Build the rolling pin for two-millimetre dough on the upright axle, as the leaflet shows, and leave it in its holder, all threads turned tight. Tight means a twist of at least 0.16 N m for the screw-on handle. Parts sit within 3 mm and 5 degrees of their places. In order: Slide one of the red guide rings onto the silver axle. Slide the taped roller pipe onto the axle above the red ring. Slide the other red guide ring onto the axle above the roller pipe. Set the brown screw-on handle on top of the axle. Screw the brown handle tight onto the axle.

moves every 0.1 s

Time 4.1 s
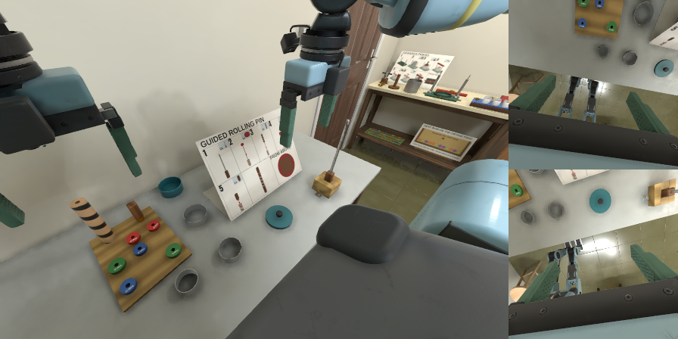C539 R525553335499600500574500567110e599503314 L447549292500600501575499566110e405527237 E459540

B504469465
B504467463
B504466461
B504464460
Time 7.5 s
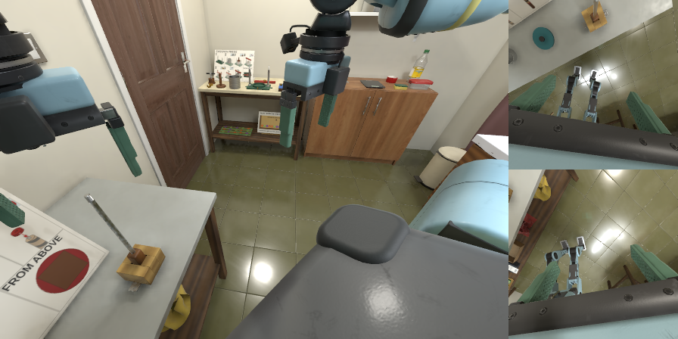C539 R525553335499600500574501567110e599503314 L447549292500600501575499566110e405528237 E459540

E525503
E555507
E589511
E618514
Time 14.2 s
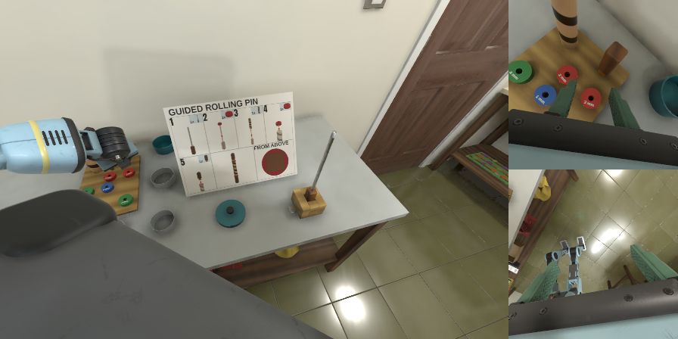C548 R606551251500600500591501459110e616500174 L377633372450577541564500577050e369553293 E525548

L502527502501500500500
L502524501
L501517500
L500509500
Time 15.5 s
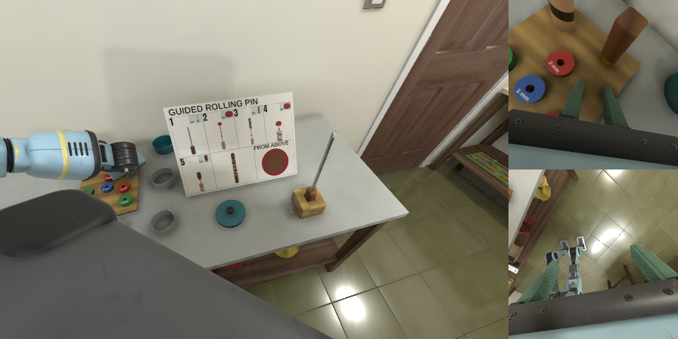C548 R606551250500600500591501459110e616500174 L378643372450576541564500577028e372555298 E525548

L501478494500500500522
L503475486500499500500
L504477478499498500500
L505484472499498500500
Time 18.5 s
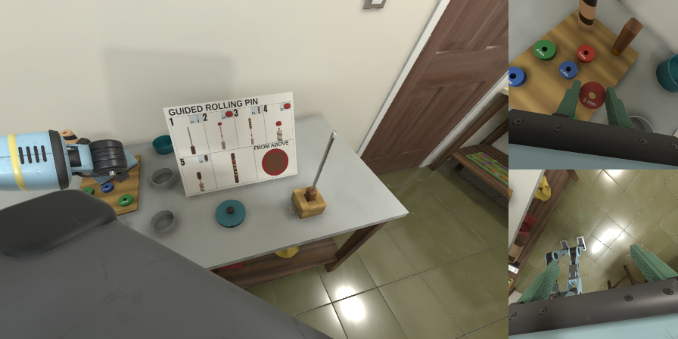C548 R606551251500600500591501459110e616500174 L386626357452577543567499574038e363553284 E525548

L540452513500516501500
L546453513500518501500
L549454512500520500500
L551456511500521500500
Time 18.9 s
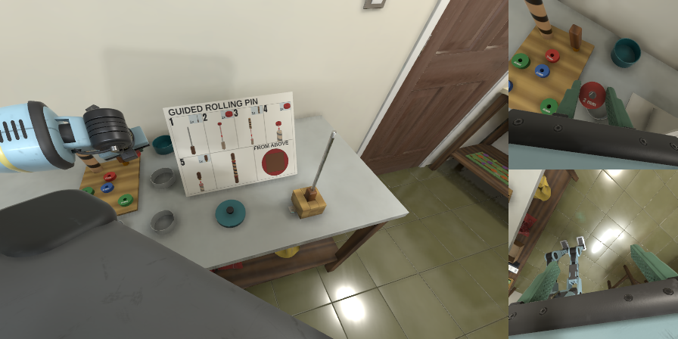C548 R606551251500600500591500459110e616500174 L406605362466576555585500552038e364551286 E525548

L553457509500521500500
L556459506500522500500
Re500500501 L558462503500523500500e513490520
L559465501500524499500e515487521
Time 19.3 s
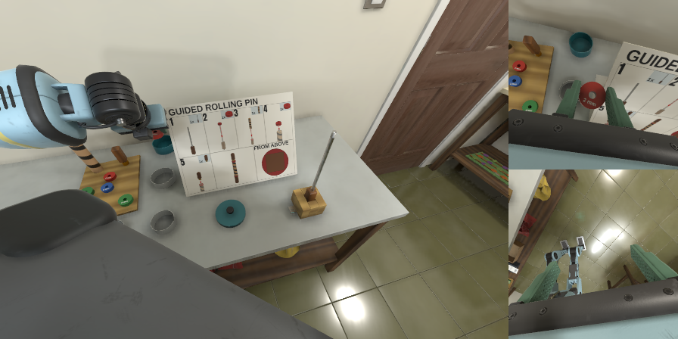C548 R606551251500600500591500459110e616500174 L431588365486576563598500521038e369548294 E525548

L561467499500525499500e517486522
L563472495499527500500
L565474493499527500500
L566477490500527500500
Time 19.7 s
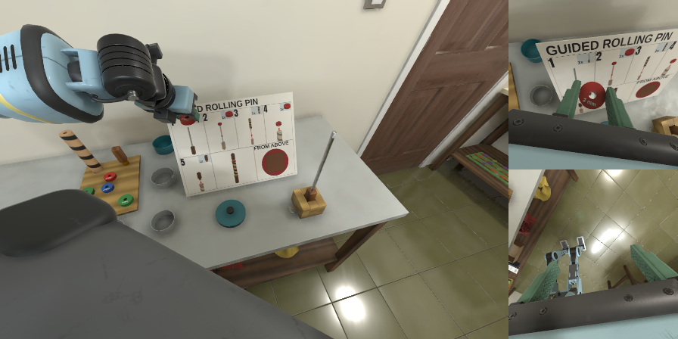C548 R606551251500600500591500459110e617500174 L459575362512577563598501481038e378542304 E525548

Re500501500 L567479488500528499500e527484522
L566482486500528499500
L566483485500527499500
L567485484499527500500
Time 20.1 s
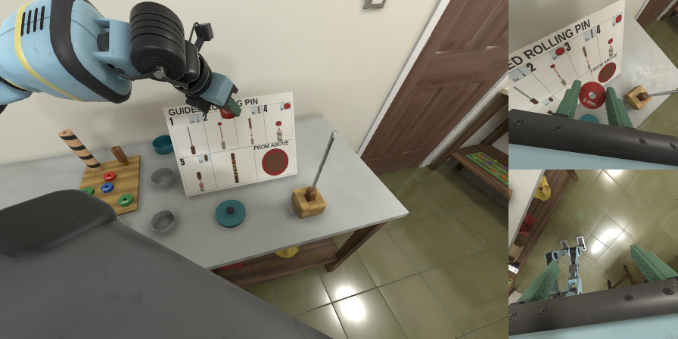C548 R606550250500600500591500459110e617500174 L489567356537577553582501442038e391536315 E525548

L567486483499527500500e539486520
L566487482500526499500
L566488481500525499500
L565490480500525499500
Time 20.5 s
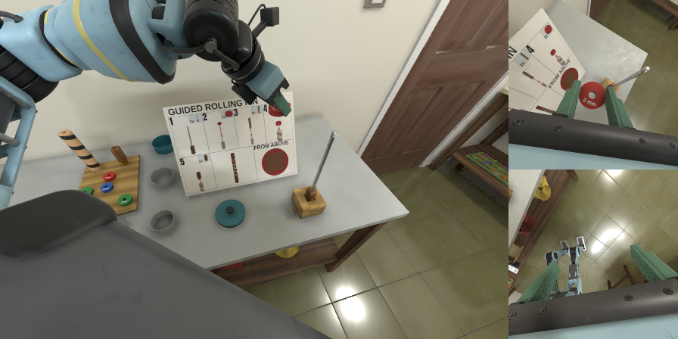C548 R606550250500600500591500459110e616500174 L518561348554577534553500415038e410531323 E525548

L564493479500524499500e548494512
L559497479500521499500
L550501480500518499500
L534507485500513500500
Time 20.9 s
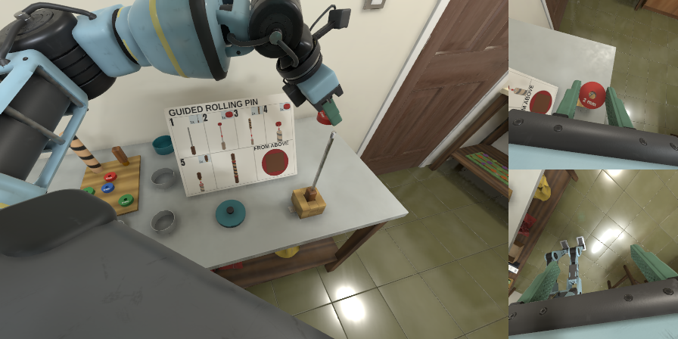C548 R606551251500600500591500459110e616500174 L542562339562577516525500403038e430531328 E525548

L519508492500507500500
L508506497
hold
L500500500
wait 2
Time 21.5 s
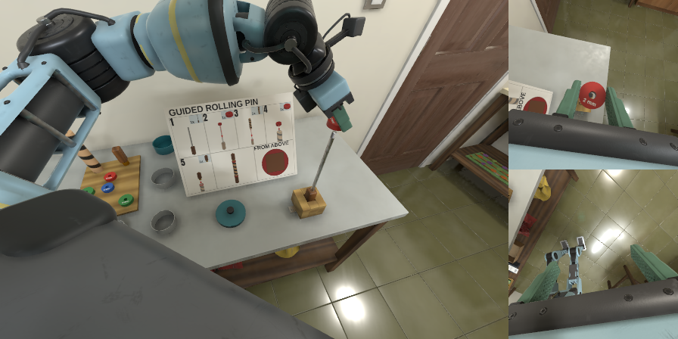C548 R606551251500600500591501459110e617500174 L545563338562577514521500402038e435532328 E525548

L500502500
L500503500
L501505501
L501505501
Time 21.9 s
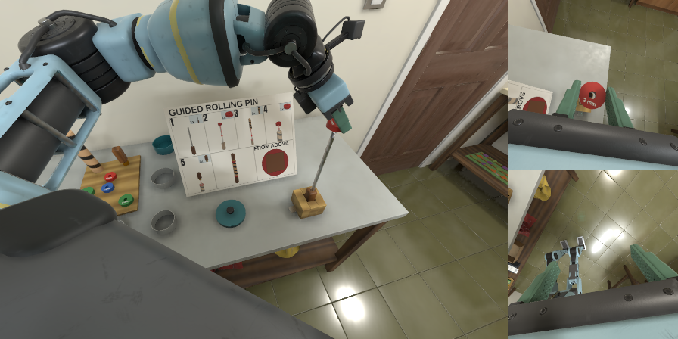C548 R606551251500600500591501459110e617500174 L546565338562577514522500402038e435533329 E525548

L501505500
L500504500
L500504500
L500505500
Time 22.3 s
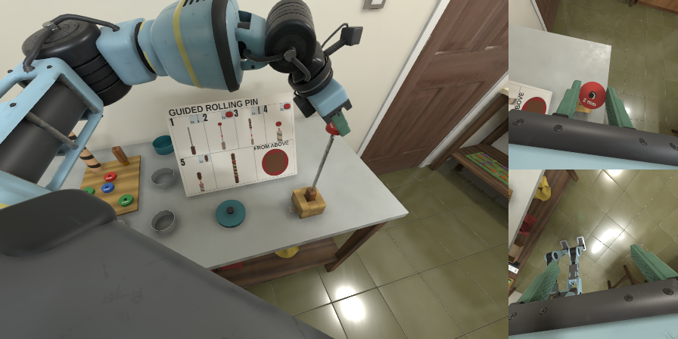C548 R606551251500600500591501459110e617500174 L546567338562577514522500402038e435534329 E525548

L500505500
L500505500
L501505500500500502500
L501505500500500503500
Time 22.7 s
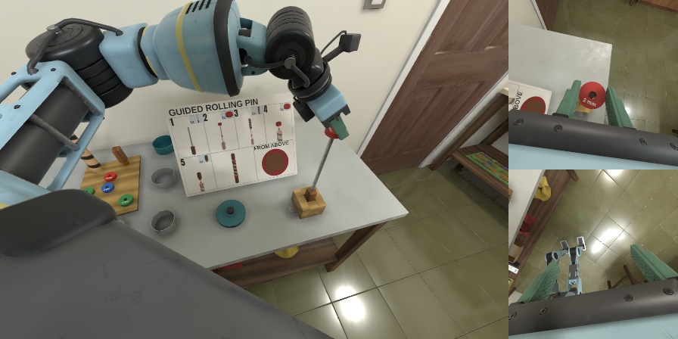C548 R606551251500600500591501459110e617500174 L546569338561578514522500402038e436535329 E525548

L502505501499500504500
L502505500499500504500
L501504500
L500503500
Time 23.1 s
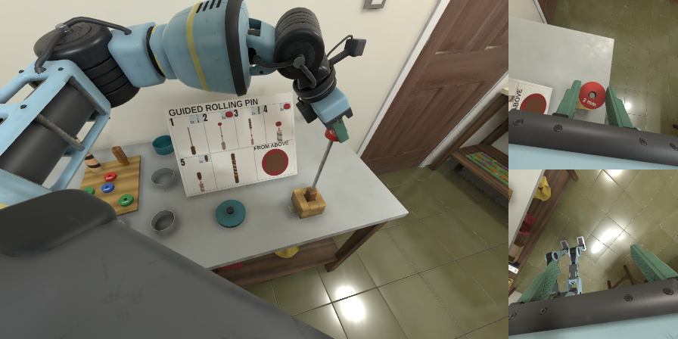C548 R606551251500600500591501459110e617500174 L547571338558581513522500402038e438534329 E525548

L500504500
L500504500
L499503500500500498500
L498503500501501496500
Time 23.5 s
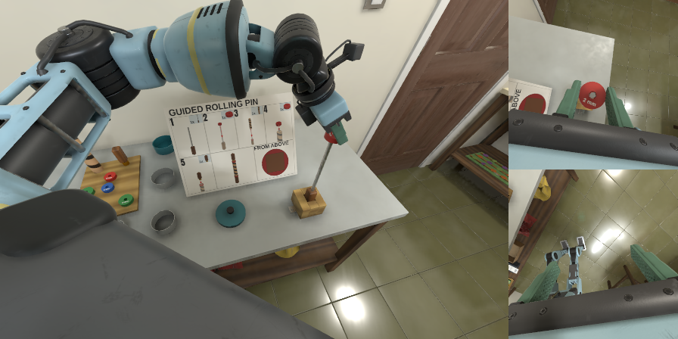C548 R606551251500600500591501459110e617500174 L547573338559580513522500402038e438536329 E525548

L498504500501501496500
L498505499500500497500
hold
hold
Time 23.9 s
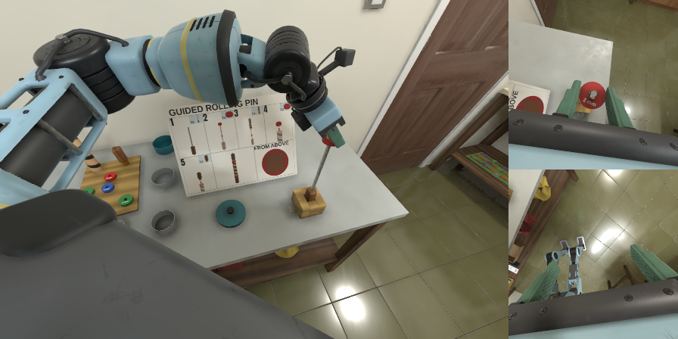C548 R606551251500600500591501459110e617500174 L546574338562577513521500402038e435538329 E525548

hold
L500512501501498500500
L500525501501495500500e500506501
L500534501500493500500e502509501
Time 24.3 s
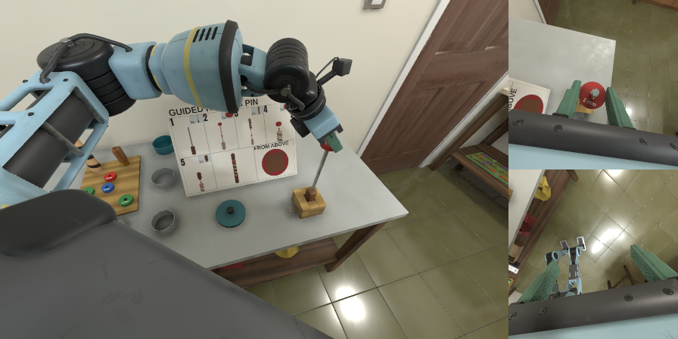C548 R606551251500600500591501459110e617500174 L546578338562577515523501403038e435539330 E525548

L500537501500493500500
L500540500500493500500
L499541500500492500500
L500540500500492500500
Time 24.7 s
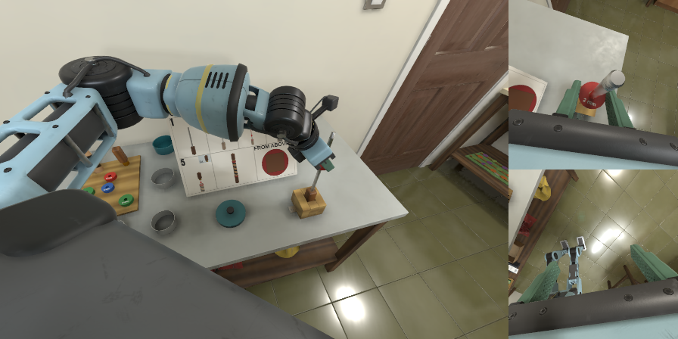C548 R606551251500600500591501459110e617500174 L546595339560577522534500406038e437547330 E525548

L500540500500493500500
L500540501500493500500
L499539501500493500500
L499533500500494500500
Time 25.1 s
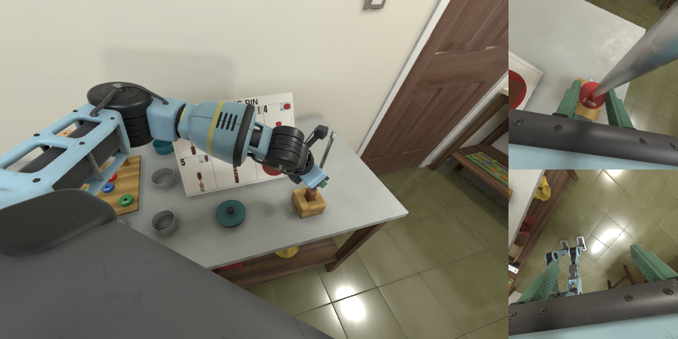C548 R606551251500600500591501459110e617500174 L546614339556577529545500411038e440557330 E525548

L500525500501496500500
L500517500
L500510500500499500500
L500505500
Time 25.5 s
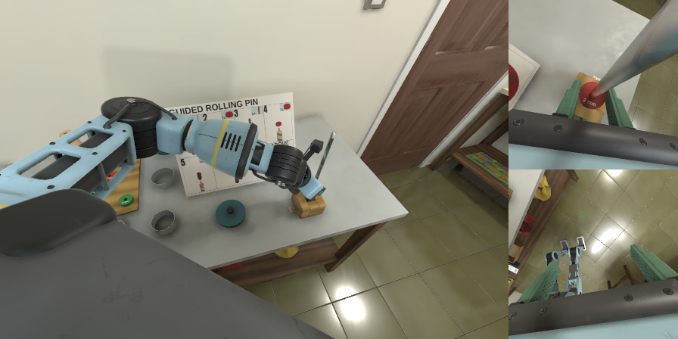C548 R606551251500600500591501459110e617500174 L546622339555577532549501413038e441563329 E525548

L500501500500500500513
hold
hold
hold
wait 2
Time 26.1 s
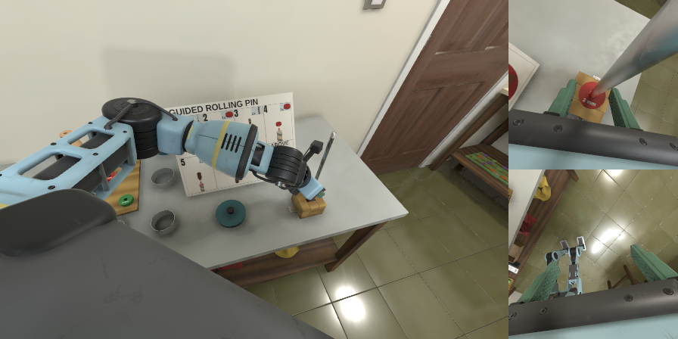C548 R606551251500600500591501459110e617500174 L546623339555577532549501413051e441563329 E525548

L492490496
L484479492
L478472491500499500500
L473470494499497500500e474478502
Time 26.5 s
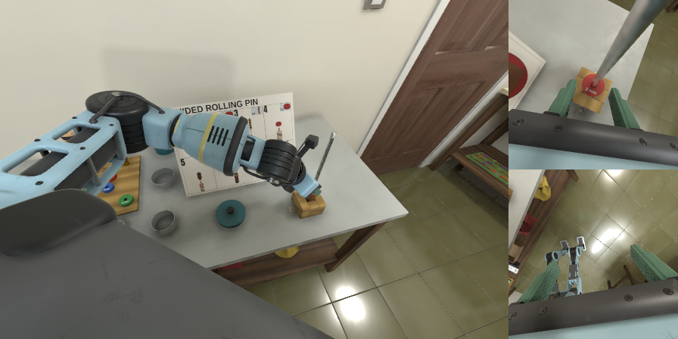C548 R606551251500600500591501459110e617500174 L540615336555577532550501413051e435559330 E525548

L462469505499493501500e468477499
L451472515498489503500
L444475521497486503500
L440481521497485504500
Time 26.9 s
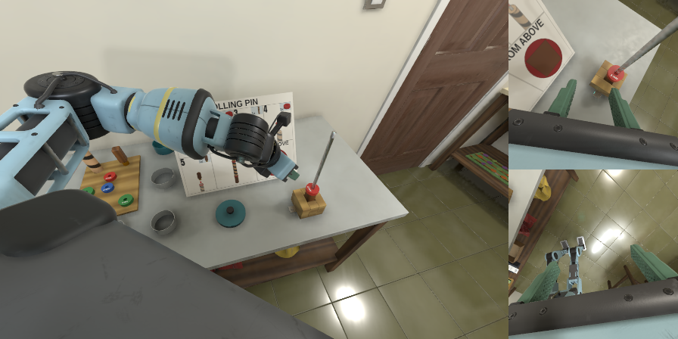C548 R606551251500600501591501459110e617500174 L520603341548579538562500421051e418550328 E525548

L438482521497484504500
L436483519496483504500
L436485518496483503500e456489478
L435487517496482503500
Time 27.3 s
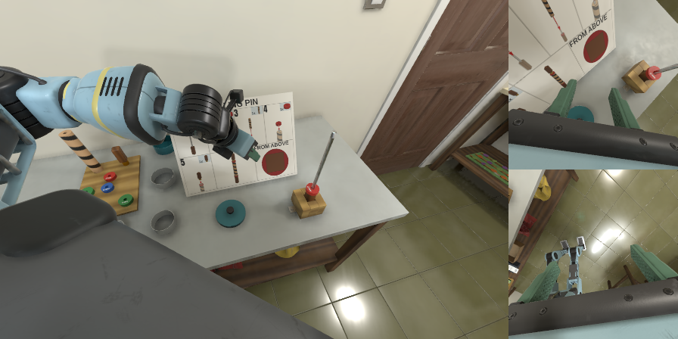C548 R606551251500600500591501459110e617500174 L492595349534583544579500439051e397545319 E525548

L435488516496482503500
L435488516496482503500
L434490517495481503500
L434491517495481503511
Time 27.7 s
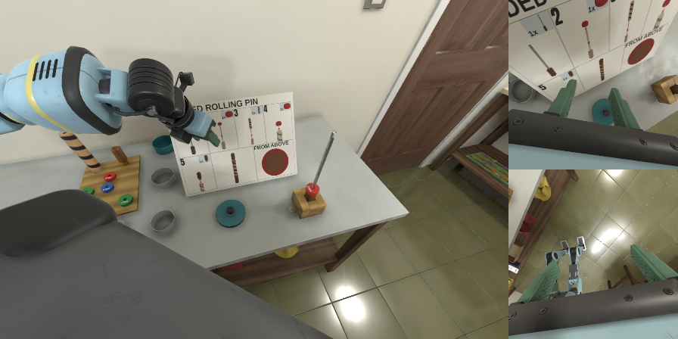C548 R606551251500600501591501459110e617500174 L464590356519587545593500463051e381545307 E525548

L435492516495481502500
L435493517495482501500
L435493517495482501500
L435493517495482501500
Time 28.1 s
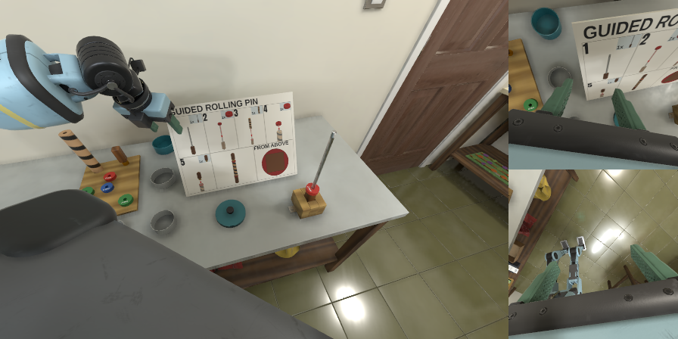C548 R606551251500600501591501459110e617500174 L435587363505591542599499490062e370547296 E525548

L436493516495483501500
L436493516495483501500
L437493516496483500500
L436493515496484500500
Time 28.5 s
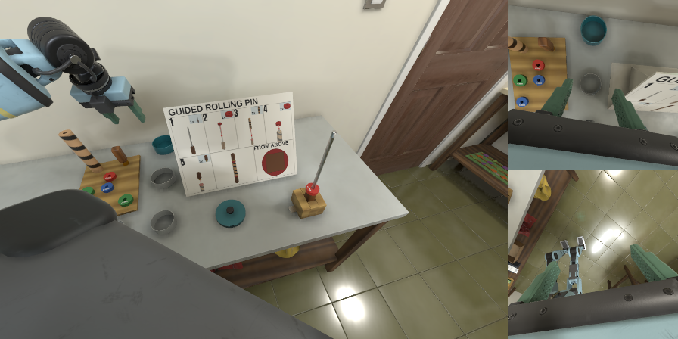C548 R606551251500600501591501459110e616500174 L410584369496593535599500512062e366548289 E525548

L436494514497485500500
L436495513497485500500
L436496511497485500500
L435498510497485499500
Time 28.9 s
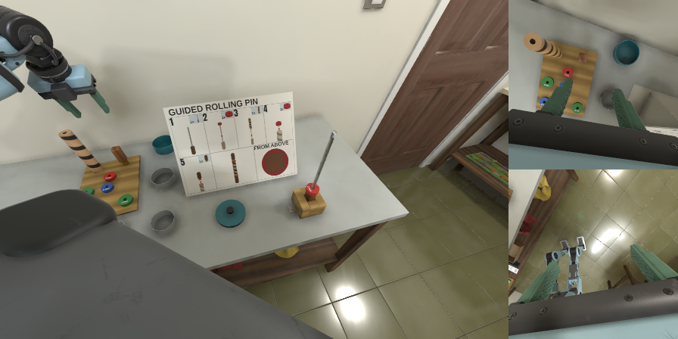C548 R606551251500600501591501459110e617500174 L379581375489596527593499537062e365548288 E525548

L435502508497486499500
L437508505497487500500
L447518503498488500500
L460526502499491500500
